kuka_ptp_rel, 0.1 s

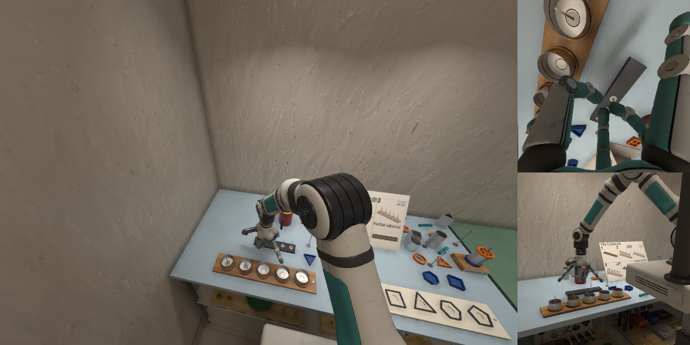R joints -31 34 107 -2 38 61, 503 262 937, 1 -2 -100, 88 -47 2, 16, tips 0 -16 132, 112 -37 129, 10 13 133, -9 13 133, -113 -36 129. Torso joints 748. Base. Camera 28 205 1709, 79 15 -59, 19 -98 0

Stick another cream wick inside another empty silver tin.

PTP_REL {A1 1.77, A2 0.75, A3 -1.30, A4 0.44, A5 0.50, A6 -4.58}
GRIP(16.0)
